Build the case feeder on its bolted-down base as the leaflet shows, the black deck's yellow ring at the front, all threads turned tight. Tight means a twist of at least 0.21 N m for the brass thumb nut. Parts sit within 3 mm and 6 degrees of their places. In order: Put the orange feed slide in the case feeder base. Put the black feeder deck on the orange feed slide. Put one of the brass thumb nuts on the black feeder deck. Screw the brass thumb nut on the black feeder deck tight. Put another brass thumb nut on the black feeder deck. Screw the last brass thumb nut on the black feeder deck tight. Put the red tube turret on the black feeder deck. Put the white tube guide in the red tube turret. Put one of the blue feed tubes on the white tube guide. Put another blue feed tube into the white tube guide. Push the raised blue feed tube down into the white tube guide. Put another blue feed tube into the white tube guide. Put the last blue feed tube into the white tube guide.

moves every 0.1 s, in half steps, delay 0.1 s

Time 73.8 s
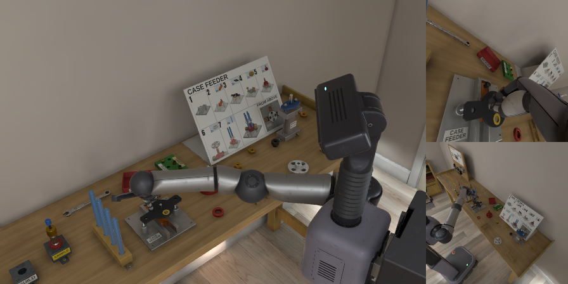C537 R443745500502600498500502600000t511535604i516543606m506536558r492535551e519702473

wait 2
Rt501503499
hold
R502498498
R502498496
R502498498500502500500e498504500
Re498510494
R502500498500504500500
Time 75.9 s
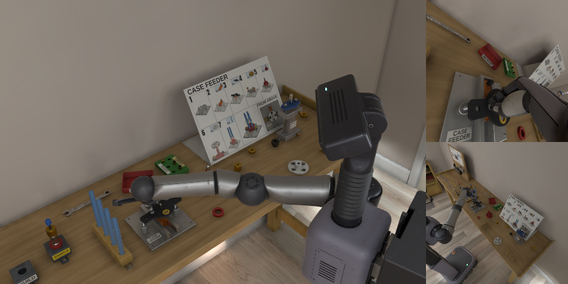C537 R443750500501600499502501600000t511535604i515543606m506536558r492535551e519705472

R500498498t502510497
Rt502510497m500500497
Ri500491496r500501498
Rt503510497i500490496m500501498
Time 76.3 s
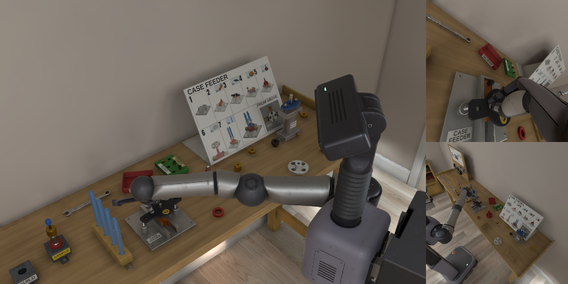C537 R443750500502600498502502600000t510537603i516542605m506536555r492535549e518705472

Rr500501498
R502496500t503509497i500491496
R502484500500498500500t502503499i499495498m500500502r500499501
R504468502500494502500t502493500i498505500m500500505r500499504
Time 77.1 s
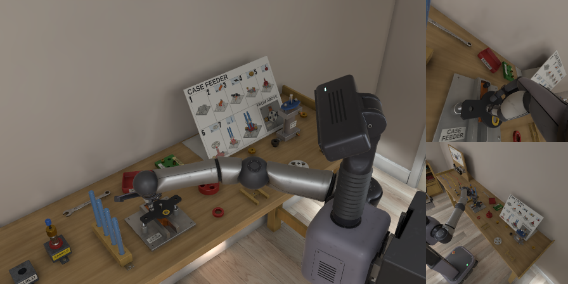C537 R444745501501600499493501600005t512527604i515552606m506537559r492534554e522697485

R522482508500452502500
R520488508502452502500i499500500
R516494508502454500500e543488560
R514496506500456500500t500501500i499499500
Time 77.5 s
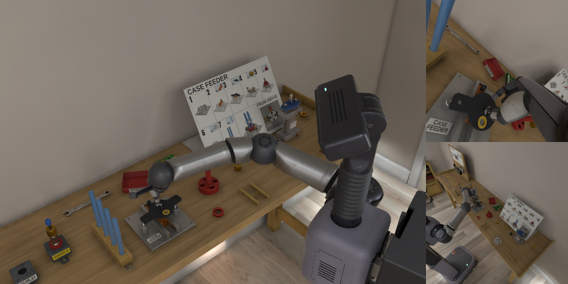C537 R448741503500600500465500594011t512522604i513556605m506537562r492534555e530690500

R512498504500464500500
R510498504500474502500
R506498500500486502500
R502498500500494500500
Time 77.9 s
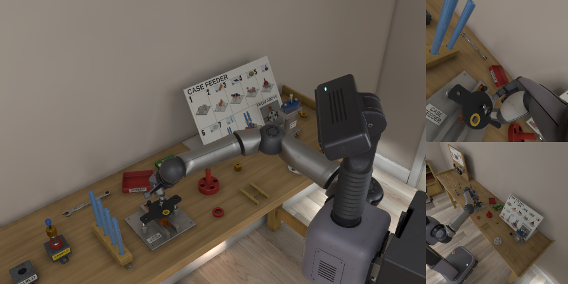C537 R450741504500600500445500584010t512523604i513555605m506537562r492534555e535689508

hold
hold
hold
R502510498500498500500
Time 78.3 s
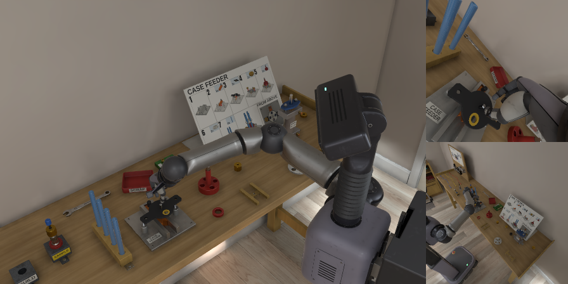C537 R450741505500600500443500582010t512523604i513555605m506537562r492534555e536689509

R502524498
R502534498
R502536498
R502530496
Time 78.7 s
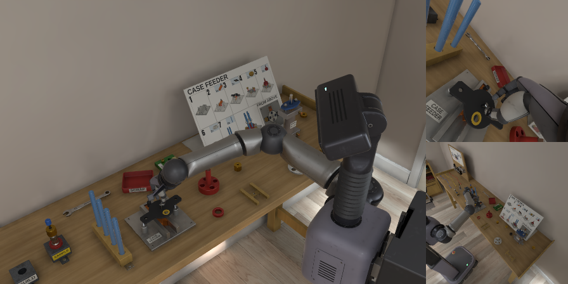C537 R450744505500600500442500582010t512523604i513555605m506537562r492534555e536690509

R502522496
R502512498
hold
hold
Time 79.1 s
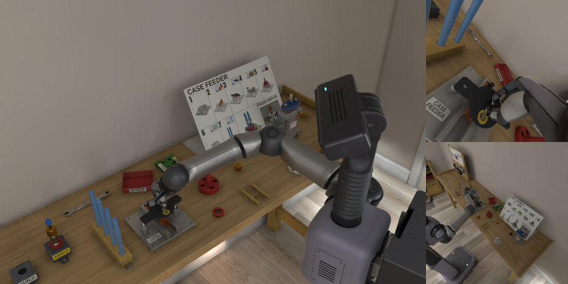C537 R450749504500600500442500582010t512523604i513555605m506537562r492534555e536692509

hold
Rt500503500i500495500
Rt501504500
Ri501494500
Rt500504500i501494500
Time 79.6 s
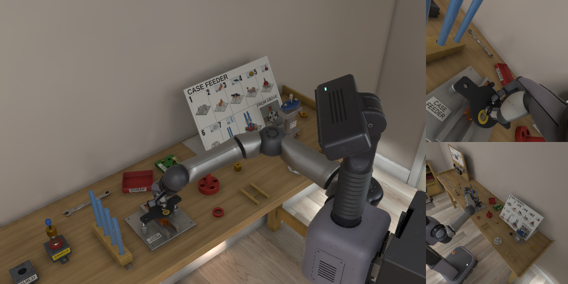C537 R450749504500600500442500582006t512525604i513552606m506537562r492534555e536692509

Rt500503500i501494500
Rt500503500i501494499
Ri500497499
Rt500504499i500495498
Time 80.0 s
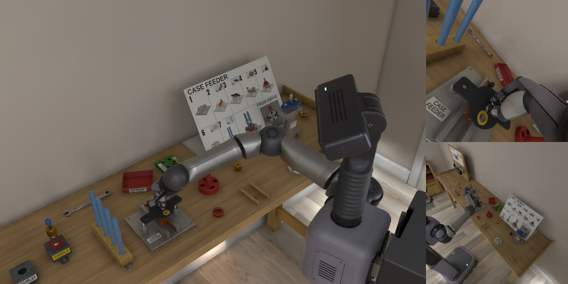C537 R450749504500600500442500582001t513528604i514546606m506537562r492534555e536692509

Rt501508497i501492497m500500497r500500498
Rt501510496i502490496
Rt501510497r500500497
R500494496i502490496m500500497
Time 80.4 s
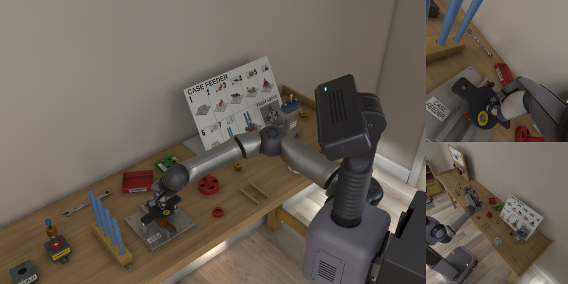C537 R450749504500600500442500582000t513529604i514545605m506537560r492534554e536692509

R498490496500502500500i501490497r500500498
R496490492500508500500m500500497r500500498
R494494490500514500500e484508484
R492498490500514500500i502490496m500500498r500500498
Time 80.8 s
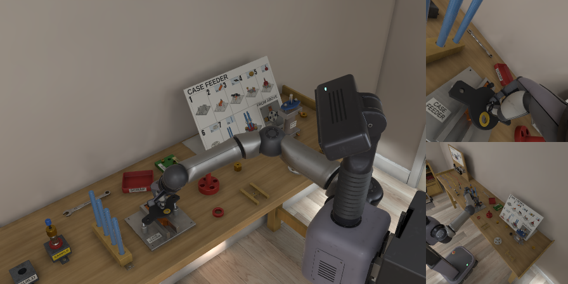C537 R450748504500600500443500582000t512530604i514545606m506537557r492534551e535692508

R494498492500512500500
R496498494m500500498r500501498
hold
Rm500500498r500501498
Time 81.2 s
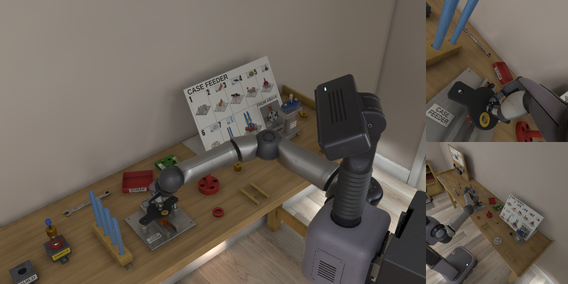C537 R448748503500600500450500586000t512529604i514545605m506537555r492534549e533693506

hold
hold
R502498498502504500500
R502498498504510502500
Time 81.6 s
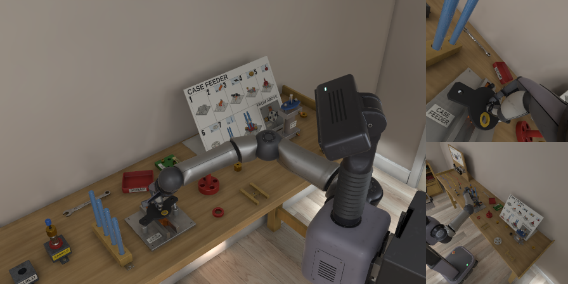C537 R448748503500600500450500586000t512529604i514545605m506537553r492535547e533693506

R502498500506518502500
R502498500506522504500
R502498500506524504500t503510497m500501499r500501500
R502498500506522502500
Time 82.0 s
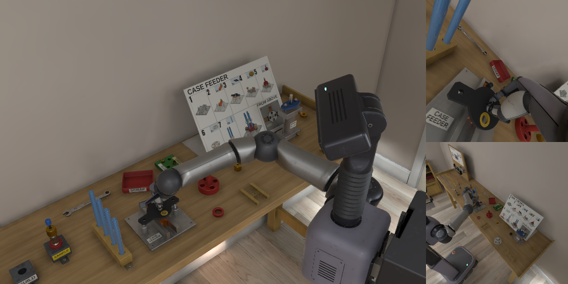C537 R448748503499600502457497590000t512529604i514545605m506537553r492535547e531693504

R500496498506516502500
R500498498504512502500
hold
R502498500502504500500
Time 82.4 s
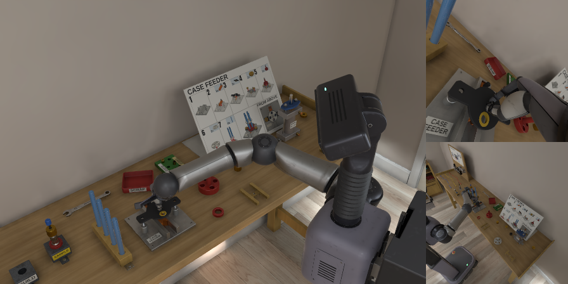C537 R448748503498600506468494594000t513529604i514545605m506538552r492536547e529693501

hold
hold
hold
hold
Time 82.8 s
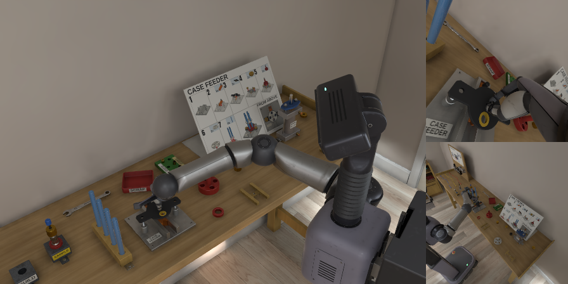C537 R448748503498600507469493595000t513529604i514545605m506538552r492536547e529693500

R502498498500496500500
R502500498500494500500
R502502498500492500500
R502504498500494500500
R502506498
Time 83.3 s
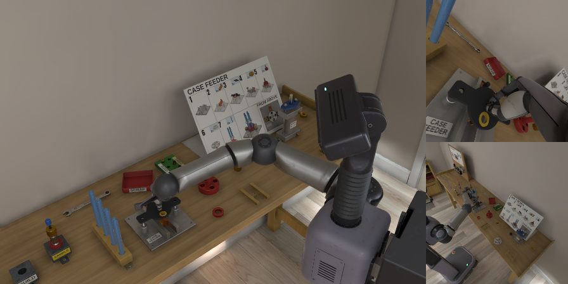C537 R449748503498600506467493594000t513529604i514545605m506538552r492536547e529693501

R500510498500498500500
R500510498
R500510498
R502510498
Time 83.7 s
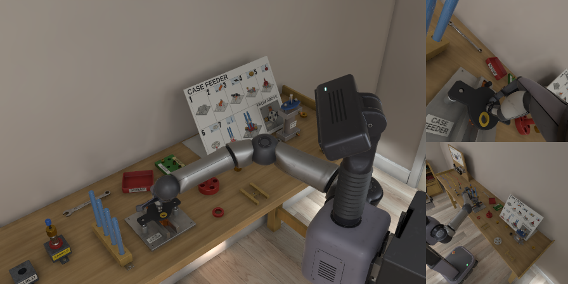C537 R448750503498600506465493593000t513529604i514545605m506538552r492536547e530694501

R502510498
R502512496
R502512498
R500512498i501492497
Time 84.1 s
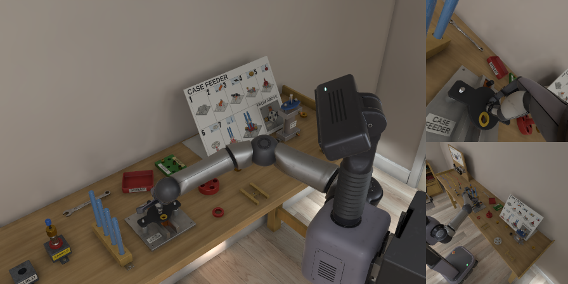C537 R449752503498600506465493593000t513529604i514545605m506538552r492536547e529695501

R500510498e500512502
R502510498
R502510498
hold
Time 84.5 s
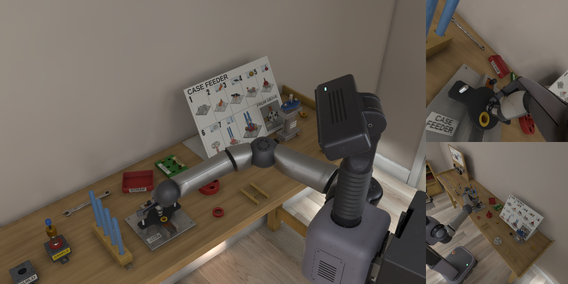C537 R448755503498600506465493593000t513530604i514545606m506538552r492536547e529696501

hold
hold
Rt501505499i500495499
Rt500499500i500499500
Rt500498500i500501500
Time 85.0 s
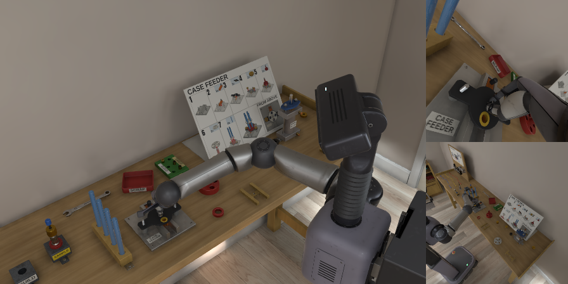C537 R449755503498600506465493593000t513530604i514546606m506538552r492536547e529697501

Rt500497500i500502499
Rt500496500i500504499
Rt500495500i499507499m500500502r500499502
Rt500498500m500498504r500499504
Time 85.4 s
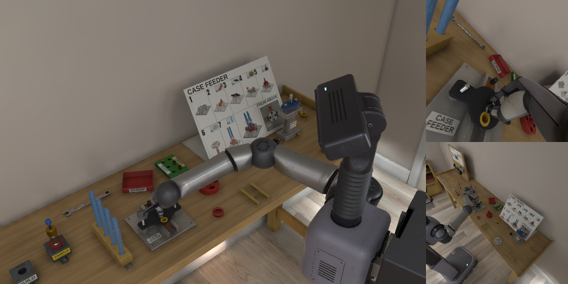C537 R449755503498600506465493593004t513527604i514548605m506538552r492536547e529697501

Ri499504500m500499507r500499504
R500492500t500501500m500499503r500499505
R502482498m500500502r500499504
R502464498498500500500m500500502r500499503
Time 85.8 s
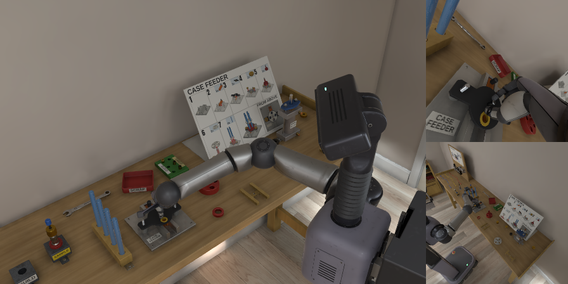C537 R449755503498600506465493593008t513525604i513554605m506537558r492535552e529697501

R502448498496500500500
R500444500494500498500r500500501
R500454500490500496500m499500502
R500470500490500496500
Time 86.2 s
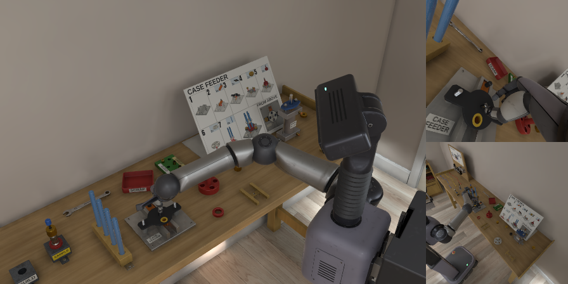C537 R449748503498600504465495593008t513525604i513554605m506537560r492534555e530693502

Rm500500502
hold
hold
hold
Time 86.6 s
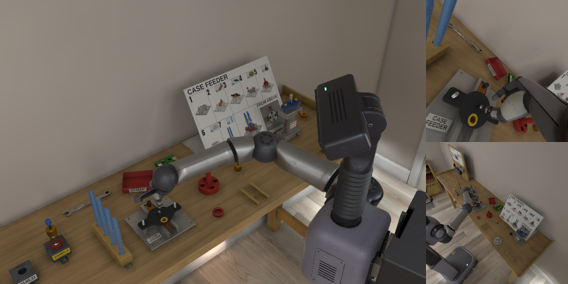C537 R449745503500600500465500594008t513525604i513554605m506536562r492534555e530692502

Rt500496501i500505501m499500504
Rt500486502i500516502m499504519
Rt500474501i504527501m498524537
Rt500471499i504526499m498543538
Rt500477497i506519497m500547523
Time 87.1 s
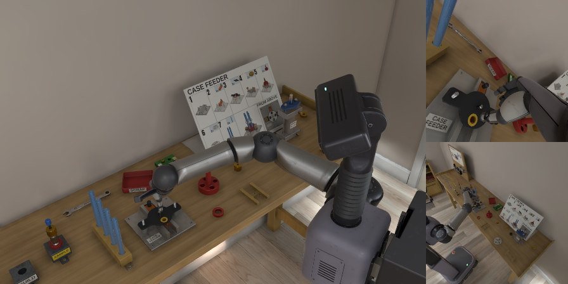C537 R449745503500600500465500594041t512507606i514575607m503547591r492534555e530692502

Ri505510497m502530506
Rm502516500
hold
R504496502t500504501i500498500m501495500
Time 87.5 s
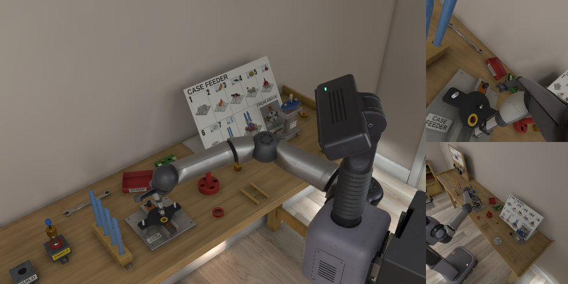C537 R449745503500600500465500594081t512490603i520586605m505588605r492534555e530692502

R516494516500504500500t500511501i500490500m500489500e512500518
R534490536500508500500t500514501m500489500e526496536
R557488562500514500500t500512500i500494499m500488500e546492556
R577484581500520500500t500511500i500493499m500488500
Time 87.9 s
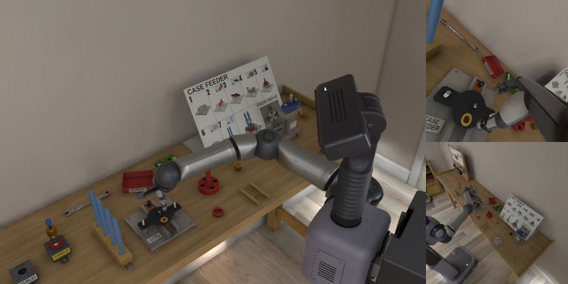C537 R452744507500600500467500595062t513502605i520576606m505578606r492534555e532691504

R589480595500522500500t500510500i500490500m500489500
R595480601500524500500t500505500m500495500e581482567
R597480601500524500500t500504500m500497500e583484561
R595480601500524500500i500499500m500498500e582492555
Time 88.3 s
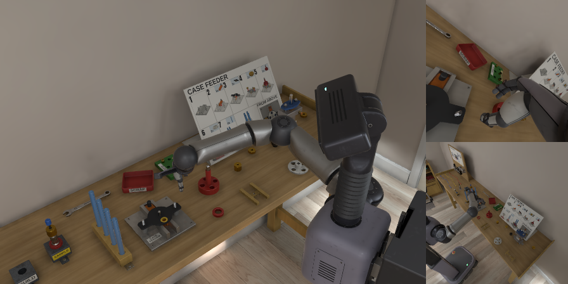C537 R467741524499600500480500598043t513511605i520566606m505566606r492534555e544688516

R595478601500526498500t500507499i500497499m500495499r500500499e582492547
R595480601500526498500t500501500i500498500m500499500r500500501e580496541
R595482601500524498500i501500500m500501500e580498535
R595486601502524500500i500501500r500500501e578502531
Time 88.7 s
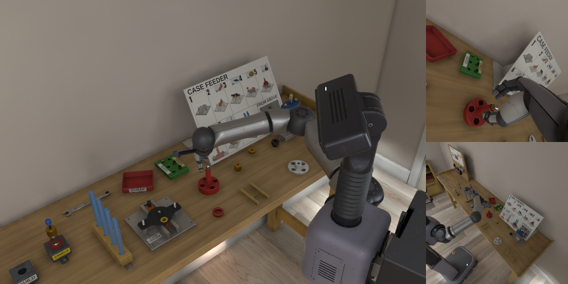C537 R483738542500600499495501600036t512515604i520564605m505563605r492534555e558687525

R595498601502524500500e574510527
R593512601502524500500
R593524599500524498500
R593528599500524498500
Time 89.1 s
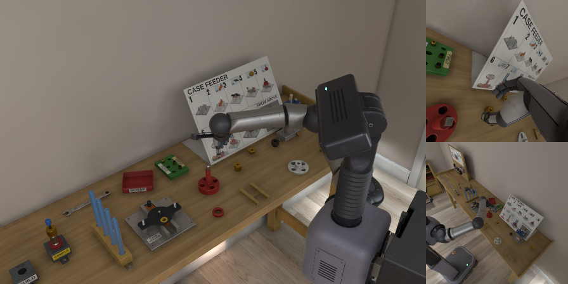C537 R499738561500600500510500600039t512514605i520565605m505565605r492534556e572688531

R593528599500524500500
R593528599500524500500e548526512
R591528599502524500500e542530510
R587532593502524500500
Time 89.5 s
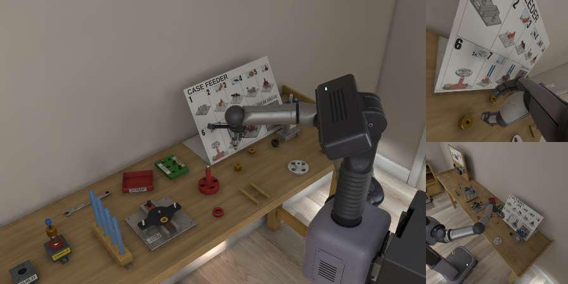C537 R515743579500600499524501597039t512514605i520565605m505565605r492534556e581691533

R575536579502520500500
R559540561500516500500
R536540538
R516536516
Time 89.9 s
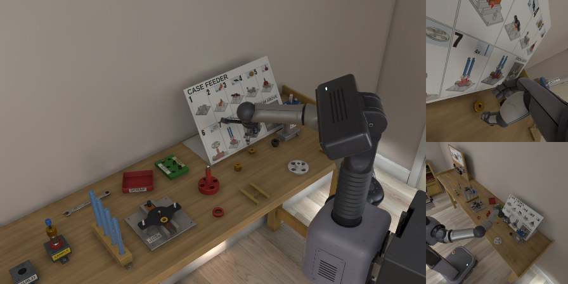C537 R527750593500600500535501594039t512514605i520565605m505565605r492534556e586695534

R504524502
hold
hold
hold
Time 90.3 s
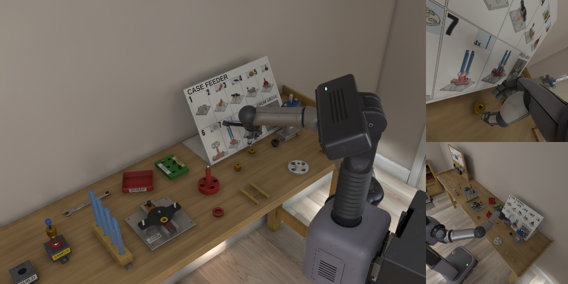C537 R529754594500600500536500593039t512514605i520565605m505565605r492534556e586697534

R500498498
hold
R500506498
R500520496
R500536496502502498500
R500546496
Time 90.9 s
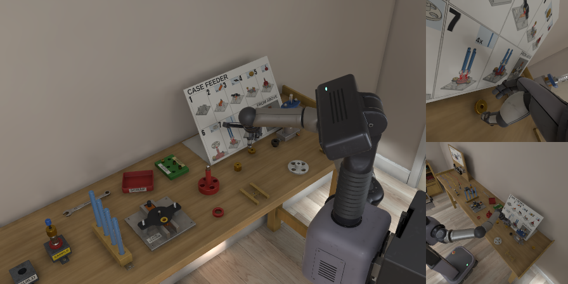C537 R529757594500600500536500593039t512514605i520565605m505565605r492534556e586697535

R500546498
R500538498
R500524498
hold
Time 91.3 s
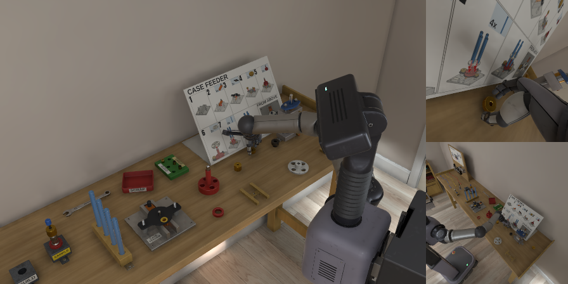C537 R529764594501600500537499593039t512514605i520565605m505565605r492534556e584700535

hold
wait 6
Rt500506500i500495500m500495500
hold
Ri500495500m500495500
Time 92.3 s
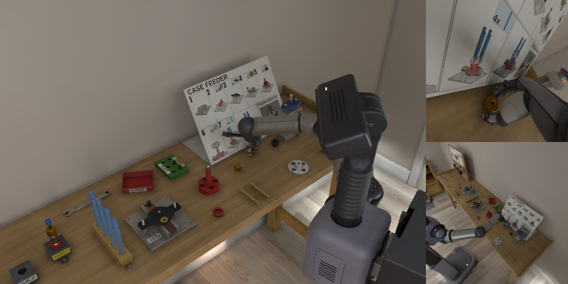C537 R529765594501600500537499593034t512516605i520563605m505563605r492534556e583700535

Rt500505500i500495500m500495500
Rt500505500i500495500m500495500
Rt500502500i500495500m500495500
Rt500504499i500499500m500499499r500500499
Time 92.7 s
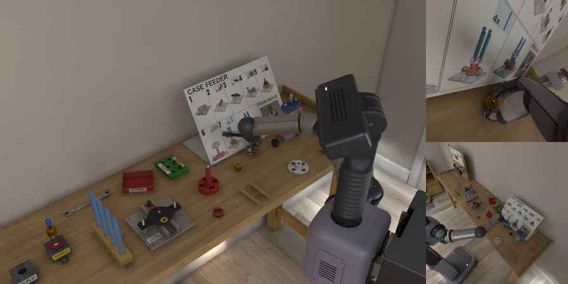C537 R529765594501600500537499593025t512519605i520557606m505558606r492534556e583700535

Rt501509498i500498499m500497498r500500498
Rt501514497i499497499m500496498r500500497
Rt501512497i499495499
R500490498t501512497i499494499m500494498r500500498
R500476498m500493498r500500498
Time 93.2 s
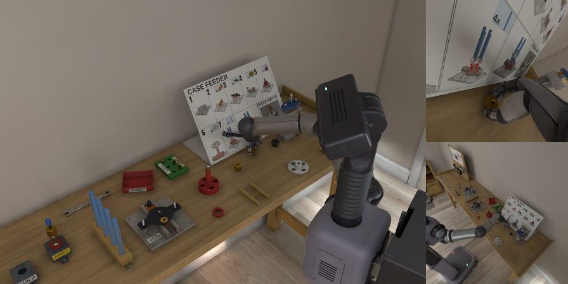C537 R529765594501600500537499593024t513521605i520558605m505558605r492534553e583700535

R500454496r500500498
R498434494500498500500e512484500
R488422480500490500500r500500498
R472422456500476500500
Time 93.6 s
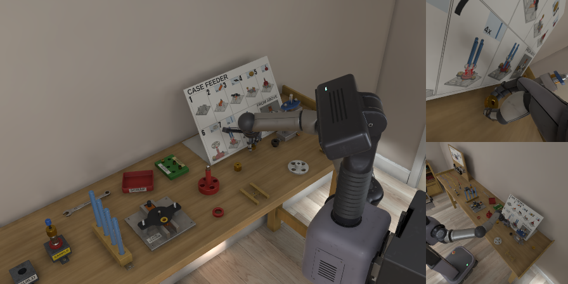C537 R528759594500600500536500593024t513521605i520558606m505558605r492534551e585698535

R453430432500464500500
R441446417500454500500r500501498
R435458411500450500500
R435466409500448500500e508490498
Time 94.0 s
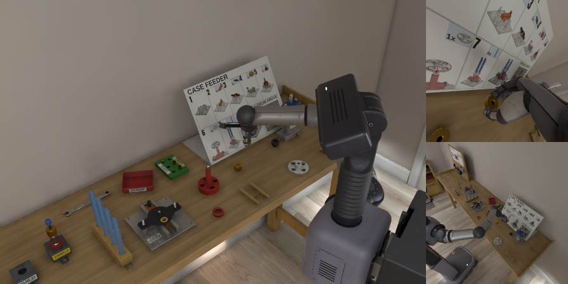C537 R522747584500600500519499598024t513521605i520558606m505558605r492534549e588694534

R435468409500448500500e502492498
R435468409500448500500t500511497m500494498r500501499e496492498
R433468407500448500500
R433470407500448500500
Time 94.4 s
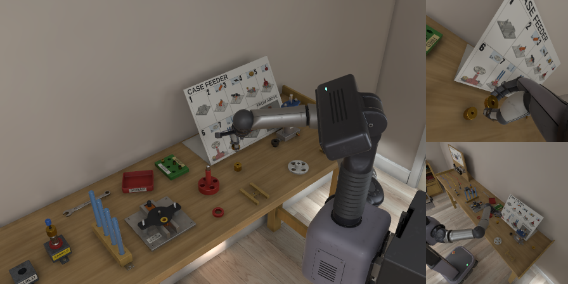C537 R511742569500600501487499599024t513521605i520558606m505558605r492535548e589692534

R433472407498448500500
R433474409498448500500
R433478409498448500500e472490496
R433484409500448502500e468492496
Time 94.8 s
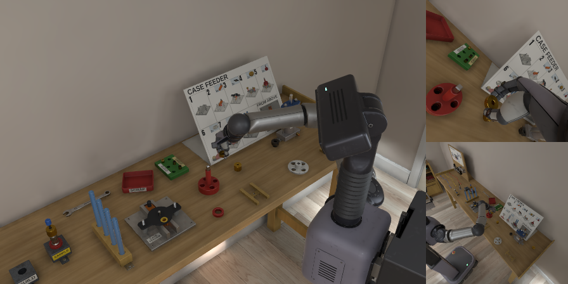C537 R499737553500600500457500590024t513521604i520558606m505558605r492536547e585688533

R435498409500448502500e464498496
R437514411500450500500e460502496
R441528417500454500500
R447536426500460500500
